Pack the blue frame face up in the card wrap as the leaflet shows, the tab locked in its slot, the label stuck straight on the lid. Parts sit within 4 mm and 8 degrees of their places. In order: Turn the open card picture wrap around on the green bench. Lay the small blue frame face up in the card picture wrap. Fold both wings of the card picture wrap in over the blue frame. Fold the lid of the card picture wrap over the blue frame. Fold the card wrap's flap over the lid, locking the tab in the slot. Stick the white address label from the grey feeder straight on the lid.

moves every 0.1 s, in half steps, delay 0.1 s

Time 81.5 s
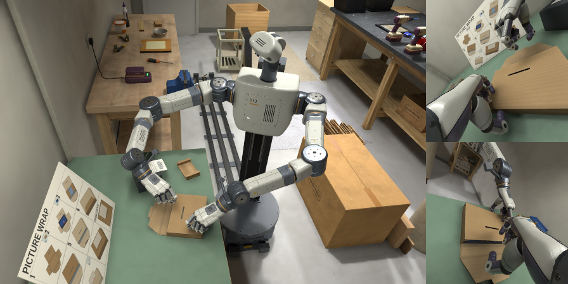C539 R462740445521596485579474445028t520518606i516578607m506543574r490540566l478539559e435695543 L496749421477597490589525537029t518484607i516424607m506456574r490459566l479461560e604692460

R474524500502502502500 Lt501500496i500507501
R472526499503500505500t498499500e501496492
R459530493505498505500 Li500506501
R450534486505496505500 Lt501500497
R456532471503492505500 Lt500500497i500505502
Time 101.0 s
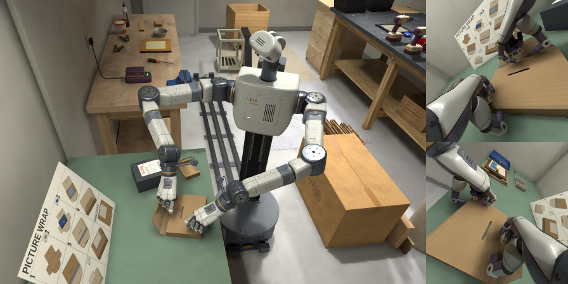C539 R470746444507600499492500400031t516515607i516578608m506543574r490540566l479539559e434680542 L495749421477597491589525538031t516484607i516422607m506456574r490459566l479461560e604691460

R496502497500500500500
Li500498503
hold
hold
R492480499500500502500
R478458500
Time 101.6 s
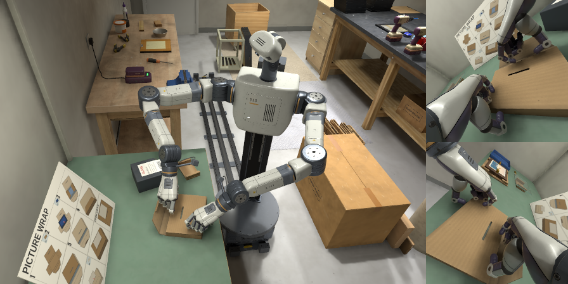C539 R470745444507600499492500400031t516515607i516578608m506543574r490540566l479539559e434680542 L495749421477597491589525538031t516484607i516422608m506456574r490459566l479461560e604691460

R445454501501500496500
R412470504502500490500
R402492506500500488500e490500539
R412510504498500489500e492506527
R443532501499500494500e498510512 Li499498502
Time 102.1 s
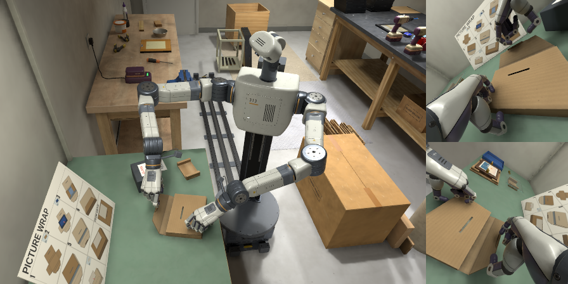C539 R453738445512599499492500400031t516515607i516578608m506543574r490540566l479539559e432679549 L495749421477597490589525538031t516484607i516421608m506456574r490459566l479461560e604691460

R474552500
R503554496 Li500498502
R519542493
R531526495
R537512496
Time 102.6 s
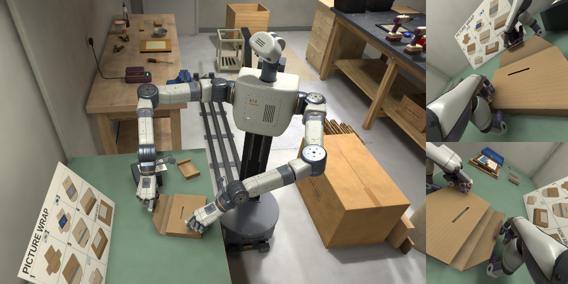C539 R451748445514599499492500400031t516515607i516578608m506543574r490540566l479539559e432682549 L495750421477597491589525538031t516484607i516421607m506456574r490459566l479461560e604692460

R539504494
R539504494
R525504496
hold
hold
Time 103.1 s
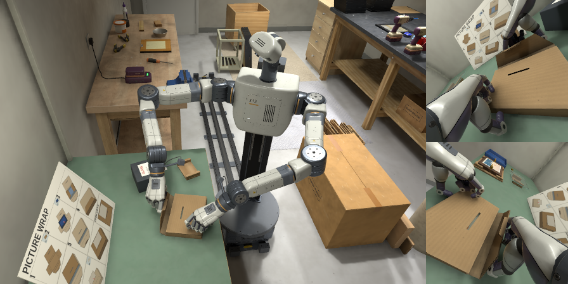C539 R459748445514599499492500400031t515515607i516578608m506543574r490540566l479539559e432682547 L495750421477597491589525538031t516484607i516421607m506456574r490459566l479461560e604692460

Li499499503
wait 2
R515496494t501500500 Li499499504
R531490495
R535490494
R529498495502500502500
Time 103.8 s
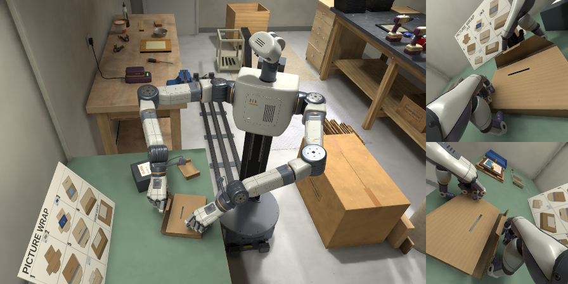C539 R462747445514599499492500400031t514516607i516578608m506543574r490540566l479539559e432681546 L495749421477597491589525538030t516484607i516422608m506456574r490459566l479461560e604692460

R525502494501500504500t503500500
R525504494501500506500
R525504494501500508500e507488481
R521504495501500508500t503499500e507488481 Li500498503
R517504497e504498488
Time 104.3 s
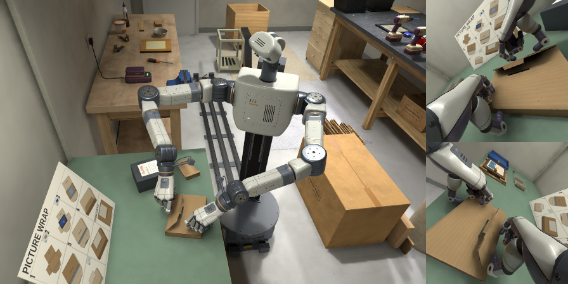C539 R468746444509600499491500400030t515516607i516578607m506543574r490540566l479539559e433680543 L495749421477597491589525538030t516484607i516422608m506456574r490459566l479461560e604692460

R509506497502500502500e503500492
Re502500498 Le493498503
hold
hold
Rt500499501i500501500
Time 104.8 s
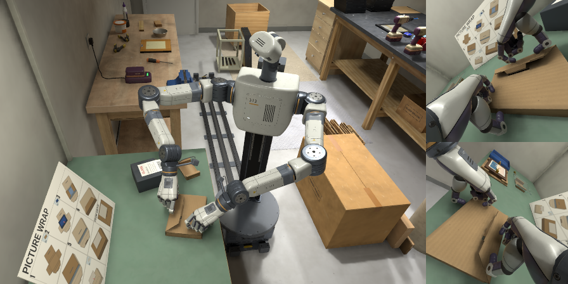C539 R470745444507600499492500400030t517516607i516578607m506543574r490540566l479539559e434679542 L495749421477597491589525538031t516484607i516422608m506456574r490459566l479461560e604691460

hold
hold
R494510497t500499500 Li499498502
hold
Li500499502
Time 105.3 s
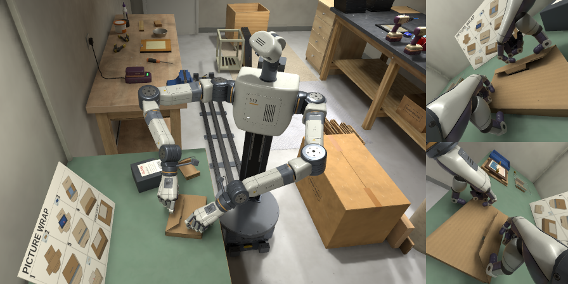C539 R470745444507600499492500400031t517516607i516579607m506543574r490540566l479539559e434680542 L495749421477597491589525538031t516484607i516421608m506456574r490459566l479461560e604691460

R494510497t499499500
hold
Rt498499500
hold
Ri500499500
L500520500
R494510499
R490512498
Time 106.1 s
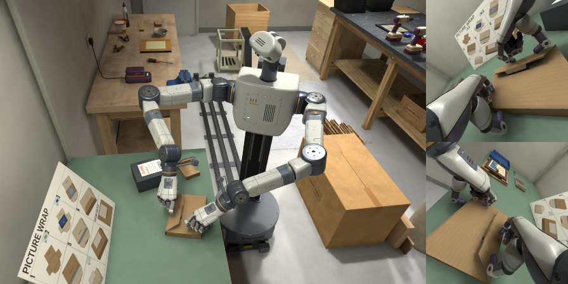C539 R470746444507600499492500400031t516515607i516578607m506543574r490540566l479539559e434680542 L495750421477597491589525538031t516484607i516421607m506456574r490459566l479461560e604691460

hold
R490512498i500500501 Li500500502
Rt499500500i500501501
R494510499
hold
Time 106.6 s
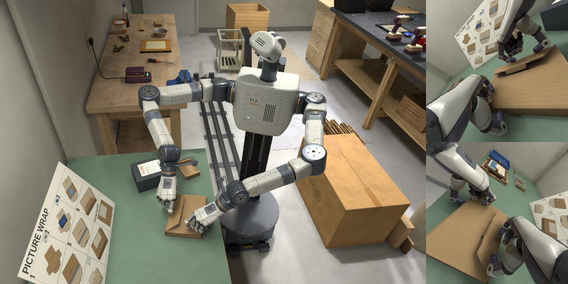C539 R469746444507600499492500400031t516515607i516578607m506543574r490540566l479539559e434680542 L495750421477597491589525538031t516484607i516421607m506456574r490459566l479461560e604691460

Li500501503
hold
R496510497500498500500
R507506497495486503500
R519500495491476507500i499502501
R530496493491468507500t501500500
R532496493493466507500
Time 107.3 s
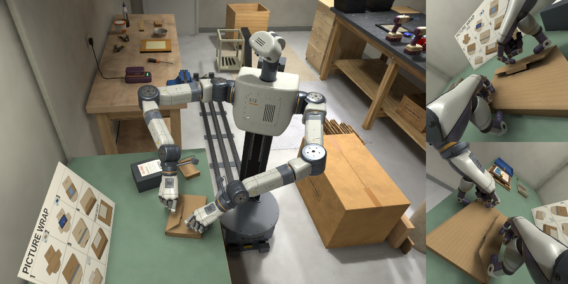C539 R471745443505600495503495400031t514515607i516579608m506543574r490540566l479539559e434680543 L495749421477597491589525538030t516484607i516422608m506456574r490459566l479461560e604691460

R528498492497468506500
R522498491501474504500
R517500493508478503500
R515502492512482504500
R507506493517490505500i500499500
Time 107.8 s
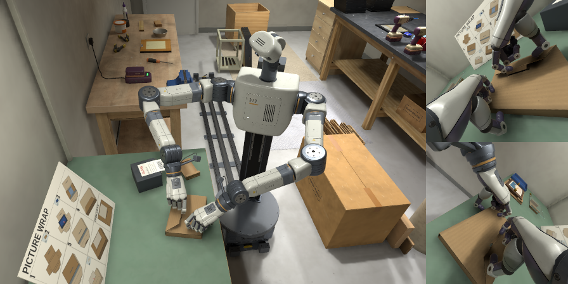C539 R478744442501600497527496404031t515515607i516580608m506543574r490540566l479539559e435679540 L495749421477597491589525538030t516484607i516422608m506456574r490459566l479461560e604691460

R501510494521496507500
R495510495515502505500i500499499e512486476
R490508496
R486506498500506500500 Li500499502
R486504498498506500500
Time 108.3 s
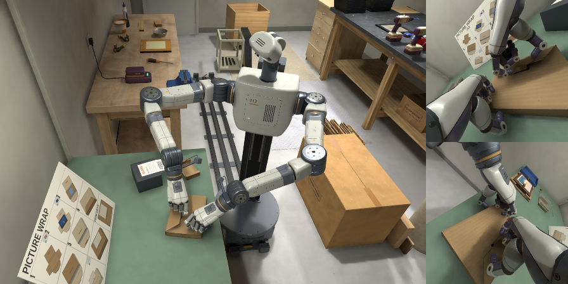C539 R478745442498600508528508404031t516516607i516579607m506543574r490540566l479539559e437677534 L495749421477597491589525538031t516484607i516421608m506456574r490459566l479461560e604691460

hold
R492506497 Li500500502
hold
hold
Ri500499500
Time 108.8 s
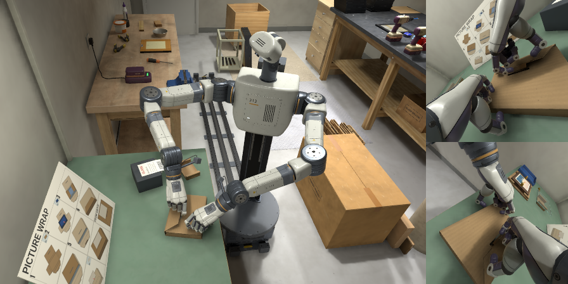C539 R477745442498600507527508404031t516516607i516579607m506543574r490540566l479539559e437677535 L495750421477597491589525538031t516484607i516421607m506456574r490459566l479461560e604691460

R494508497
R494512497
R496514497
R498514498494498499500
R500512498488496496500
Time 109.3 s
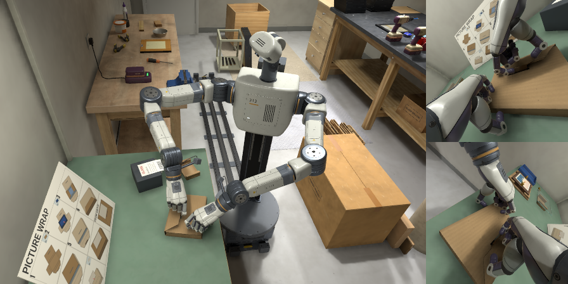C539 R477746442498600507527507404031t516516607i516578608m506543574r490540566l479539559e437677534 L495750421477597491589525538031t516484607i516421607m506456574r490459566l479461560e604691460

R502508498481494493500 Li500501503
R504504499479492493500
R502502498485494495500
hold
Ri500501500
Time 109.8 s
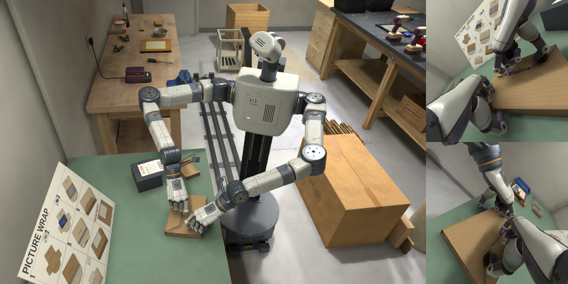C539 R478746442502600494532493405031t516515607i516578607m506543574r490540566l479539559e435680539 L495749421477597491589525538031t516484607i516422607m506456574r490459566l479461560e604691460

hold
hold
R501508496496500497500
R501512496492500497500
R499516496488500496500
R498520498488500496500
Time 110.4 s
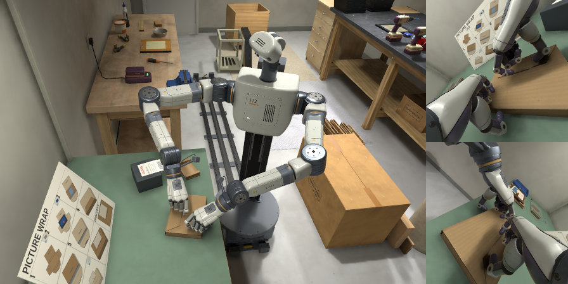C539 R479746442503599490531489406031t516515607i516579607m506543574r490540566l479539559e434681540 L495749421477597491589525538031t516484607i516421608m506456574r490459566l479461560e604691460

R498520498492500497500
hold
Li500501501
R497522495
Rt502499501
R497508495 L502506500503498494500
R495486495502498498500 L506480501503494492500i500502501
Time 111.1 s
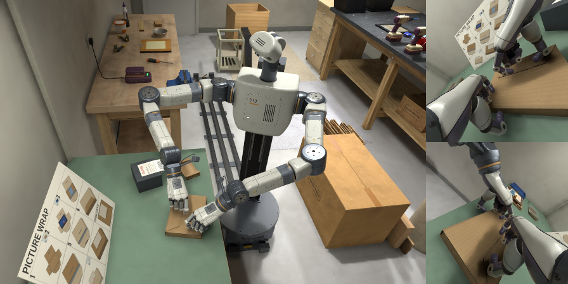C539 R479746442504599486531485406031t515516607i516579607m506543574r490540566l479539559e434682542 L496749422477597491589525538031t516484607i516421608m506456574r490459566l479461560e604691460

R482458499502494500500 L523452508501486494500
R466430507500490500500 L549428522500474498500
R453422517498486500500t499500499 L573428538498466500500i500500499
R442432519498484500500 L584444546498464502500
R451454514500488500500e494488525 L565466535497472504500i500499499
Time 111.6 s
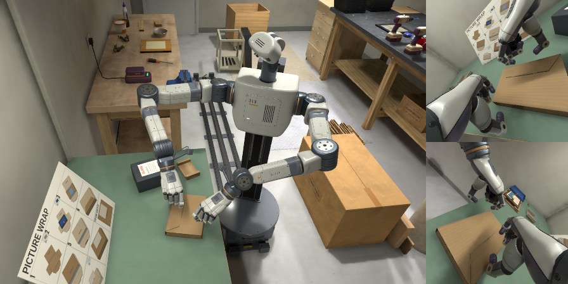C539 R472735443505599487537486408031t517515608i516579607m506543574r490540566l479539559e432679547 L505738425482598488582522553030t516484607i516422608m506456574r490459566l479461560e614680458

R473480504500494498500 L534486516500484502500
R492496499
hold
hold
hold
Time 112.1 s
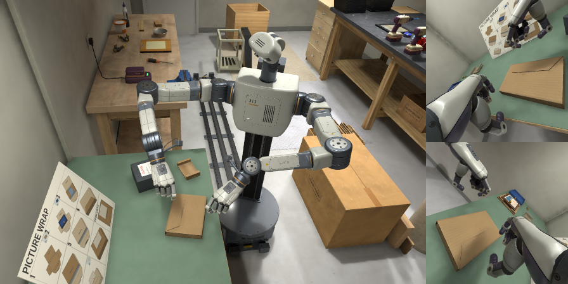C539 R466729444507599487542486410031t516515607i516579607m506543574r490540566l479539559e431678551 L513733430482597484574524563031t516484607i516421608m506456574r490459566l479461560e623678457

hold
hold
R502500500
R502500502
hold
hold
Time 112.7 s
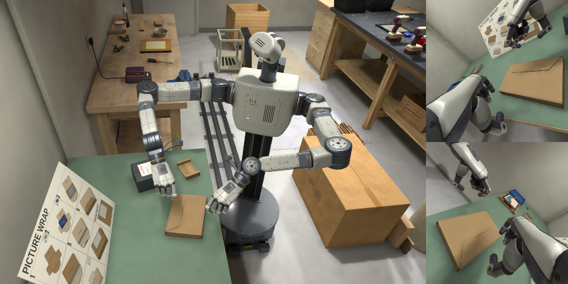C539 R466729445507599487542486410031t516515607i516579607m506543574r490540566l479539559e431677551 L513733430482597485574524563031t516484607i516421608m506456574r490459566l479461560e622678457

hold
B500500499
B500500492
B500500478
B500500462
R498500502500500500500 B500500448
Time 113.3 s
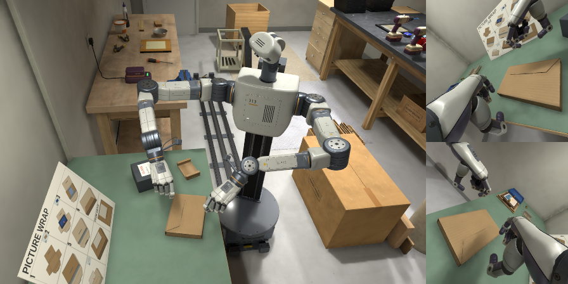C539 R463729448506599487539486409031t516515607i516579607m506543574r490540566l479539559e431677555 L509733431481597485576524561031t516484607i516421608m506456574r490459566l479461560e619678456

B500500438
B500500432
B500500431
B500500432
B500500437
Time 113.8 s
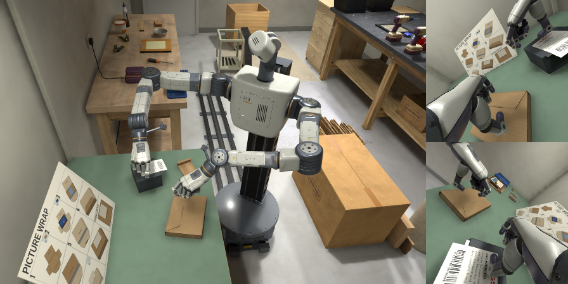C539 R436729477503599486517486403031t516515607i516579607m506543574r490540566l479539559e430677588 L478733450479597490588524541031t516484607i516421608m506456574r490459566l479461560e590678448

B500500447
B500500460
B500500475
B500500489
hold
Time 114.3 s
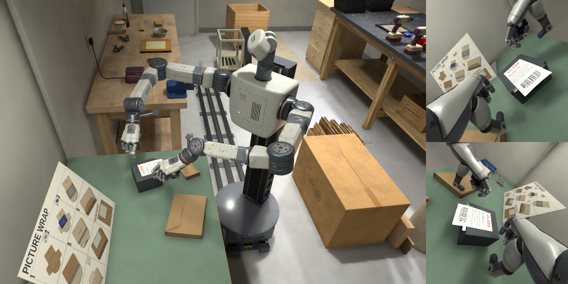C539 R421729503500599486499486401031t516515607i516579607m506543574r490540566l479539559e435677614 L457733470477597494594524525031t516484607i516421608m506456574r490459566l479461560e567678447

hold
hold
hold
hold
Rt500500501i500501502m500500501
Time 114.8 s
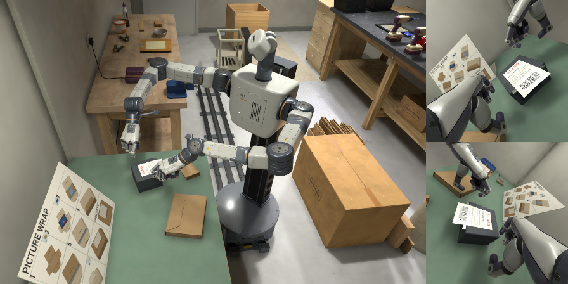C539 R421729503500599486499486401031t516515607i516579607m506543574r490540566l479539559e435677614 L457733470477597494594524525031t516484607i516421608m506456574r490459566l479461560e567678447

Rt501496508i500506510m499501512
Rt503487515i502516517m499509532
Rt499478514i504522513m499537546
Rt499478508i507518506m501559537
Ri504506501m501545518
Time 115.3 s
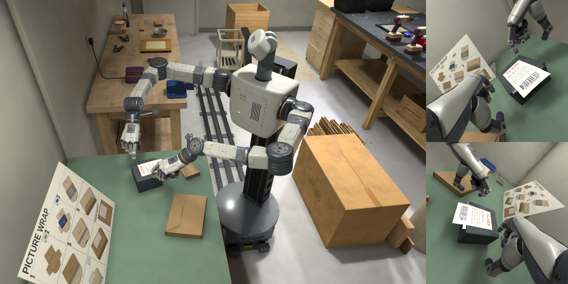C539 R421729504500599486499486401058t518502622i518597624m505553608r490540566l479539559e435677614 L457733470477597494594524525031t516484607i516421608m506456574r490459566l479461560e567678447

Rt499495500i504503500m501528502
Rt499498499m500511499
hold
R504498501498502500500t499510501i500490501m500491500 L504496499
R515486507494514501500t500517501i500488501m500488500 L517482495500498500500
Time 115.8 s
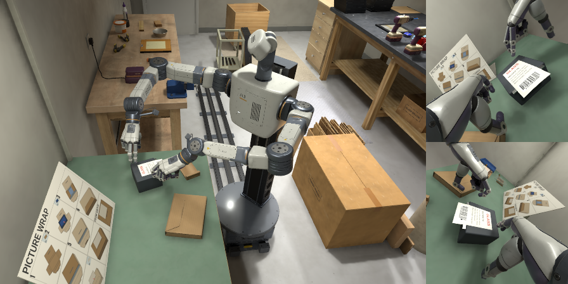C539 R421729504500599486499486401096t515489623i524606624m506605625r490540566l479539559e435677614 L457733470477597494594524525031t516484607i516421608m506456574r490459566l479461560e567678447

R530476513488526502500t500516501i500487500m500488500 L533468487500494498500
R540470513484532501500t500513500i500489500m500488500 L550460482500492498500
R543474511484532501500t500514500i500488500m500488500 L562464478500490498500
R539476508483532503500t500514500i500488500m500488500 L572476471502488498500e564480480
R538482506483532505500t500512500i500489500m500488500 L576492468503488496500e566484482
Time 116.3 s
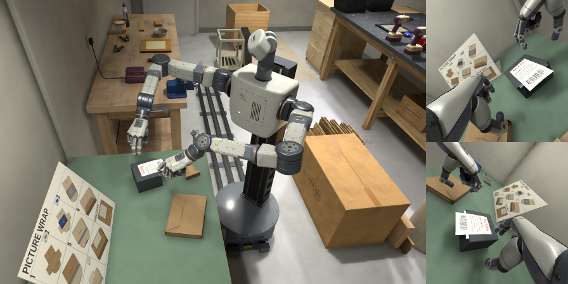C539 R428723506495597476479476405061t515510624i523586626m506586625r490540566l479539559e438676622 L466726467478597493593523529031t516484607i516421608m506456574r490459566l479461560e576674444

R538484504483530505500t500509500i500488500m500488500 L578498468503488496500
R540488502483530505500t500509500i500488500m500488500 L580500470501488496500
R538492500485532508500t500502500i500495500m500495500 L580500468501488496500
R537498498484532510500t501511497i500494498m500494498r500500499l500500499 L578500468503488496500e576492492
R537500496482532511500t500503500i500496500m500496500r500500501l501500500 L578500468503488496500
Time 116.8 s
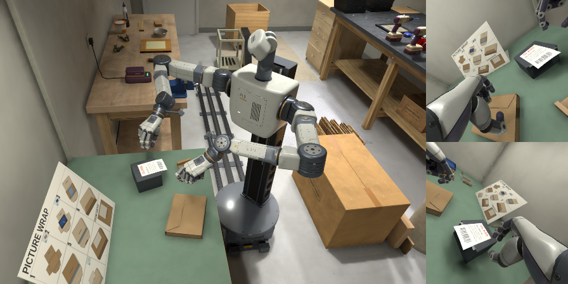C539 R437719507482592466457461419028t515526624i523568625m506569625r490540566l479539559e438679624 L487725459481598492589521540031t516484607i516421608m506456574r490459566l479461560e594673440

R539504494482532513500r500500501e483512444 L578500468501488496500
R542506491484532514500i500500501m500501501r500500501l500500501 L580500468501486496500
R543510487483532516500t501516496i499493498m500492497r500500498l500500499 L580498468501486496500
R541516484485532518500t500502500i500499500m500499500r500500499l500499500 L580500468503488496500
R541518482485532518500t500498500l501500500 L578500468503488496500
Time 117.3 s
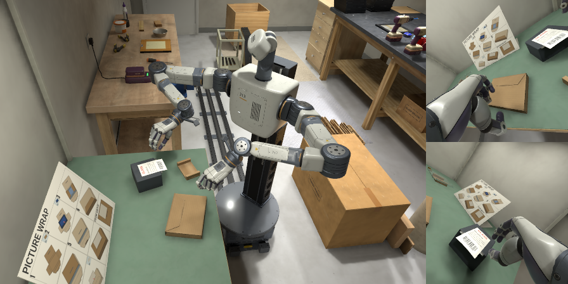C539 R447720505461583459442444441018t515532624i523564625m506564625r490540566l479539559e434683609 L507725451485598491585518550031t516484607i516421608m506456574r490459566l479461560e614672440

R542522480487532518500t499492502r500500501l500500501e506542365 L578500468503488496500
R545524475487528518500e519556369 L574500471500488498500
R544520469490516515500e532606416 L556502479500492498500
R532514477494510511500e543654475 L535504485500494498500
R504516499499514508500e554666515 L524506492500496498500
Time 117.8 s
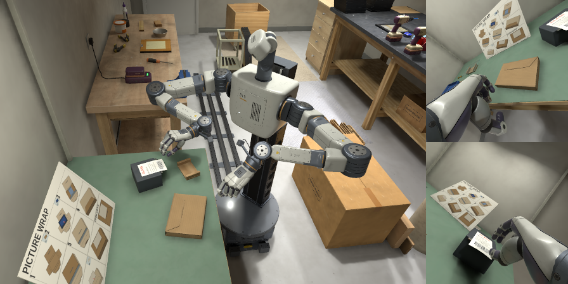C539 R458724499441570460440429463020t515530624i523564625m506564625r490540566l479539560e437699580 L526725443487599491580516558031t516484607i516421608m506456574r490459566l479461560e633675444

R493516505499516508500e549620512 L521506493500496498500
R500514500498514510500e535566494 L524504492500496498500
R510512491498510510500e526534480 L526506488500496498500
R510510491499506506500 L535512483500494498500
L543518483502492498500
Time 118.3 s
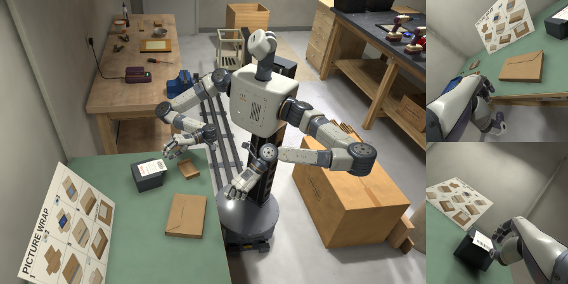C539 R459727498432565466441424471020t515529624i523564625m506564625r490540566l479539560e447725580 L532726441489599491578514561031t516484607i516421608m506456574r490459566l479461560e639676446

L532514489
hold
hold
hold
L500500500
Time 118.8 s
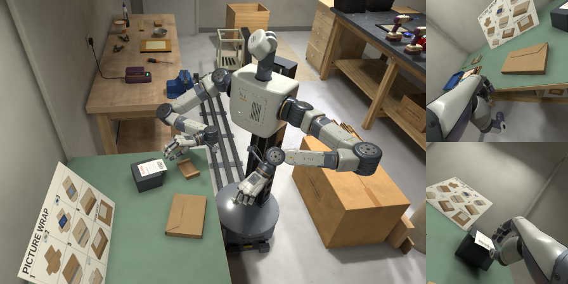C539 R459727498431565467442424472020t515529624i523564625m506564625r490540566l479539560e448726579 L538729438490599491576513564031t516484607i516421608m506456574r490459566l479461560e645677449

hold
hold
hold
hold
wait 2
R500498500 L502498498
